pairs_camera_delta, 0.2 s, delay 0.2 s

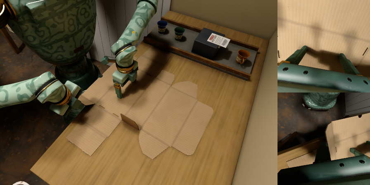R -228 52 740, 18 32 93, 48 -85 20, 0. L -51 -24 829, 0 59 81, 54 -68 50, 99. Base. Camera 669, 0 -59 -81

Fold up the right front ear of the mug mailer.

R: position x=+33 y=-40 z=+33 rotation rx=-8.5 ry=-4.2 rz=+3.2 grip=+1 | L: position x=+0 y=+3 z=+4 rotation rx=-0.1 ry=-0.3 rz=+0.1 grip=+1 | base forward=+0 left=+0 turn_left=+0.0
